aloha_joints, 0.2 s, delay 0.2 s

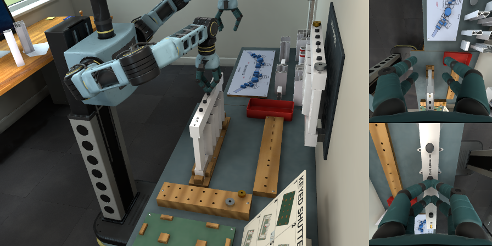R joints 112 17 -96 91 -70 90 73, 441 -7 259, 0 0 -100, -100 0 0, 0, tips 18 -4 131, 19 6 132, -19 7 130, -19 -5 131. L joints 132 68 -107 93 -73 111 26, 437 384 350, 1 0 -100, 100 1 1, 50, tips 18 33 131, 19 -33 131, -19 -33 131, -19 33 131. Torso joints 656. Base. Camera 733 -1051 834, -30 77 -56, 95 30 -10
[2.311, 1.190, -1.868, 1.621, -1.277, 1.940, 0.454, 0.44, 0.018, 0.033, 0.131, 0.019, -0.033, 0.131, -0.019, -0.033, 0.131, -0.019, 0.033, 0.131, 1.948, 0.304, -1.675, 1.594, -1.218, 1.571, 1.268, 0.00, 0.018, -0.004, 0.131, 0.019, 0.006, 0.132, -0.019, 0.007, 0.130, -0.019, -0.005, 0.131, 0.656, 0.000, 0.000, 0.000]

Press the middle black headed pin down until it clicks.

[2.306, 1.180, -1.870, 1.611, -1.277, 1.936, 0.452, 0.44, 0.018, 0.033, 0.130, 0.019, -0.033, 0.131, -0.019, -0.033, 0.131, -0.019, 0.033, 0.131, 1.922, 0.312, -1.695, 1.605, -1.240, 1.547, 1.264, 0.00, 0.018, 0.003, 0.127, 0.019, -0.007, 0.125, -0.019, -0.003, 0.125, -0.019, 0.005, 0.126, 0.656, 0.000, 0.000, 0.000]
